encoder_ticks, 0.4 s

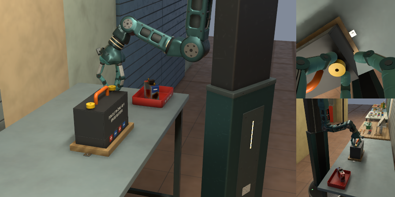R joints -24 -4 115 23 -78 146, 357 171 961, 0 0 -100, -49 -87 0, 35, tips 0 -26 152, 22 13 152, -23 13 152. Torso joints 841. Base. Camera -842 1039 1450, 71 -62 -35, -66 -75 0
1772,1998,3357,2308,1164,3704,35,0,-26,152,22,13,152,-23,13,152,841,0,0,2048

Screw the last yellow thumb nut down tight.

1703,2029,3324,2269,1188,3764,36,0,-27,152,23,13,153,-23,13,152,841,0,0,2048
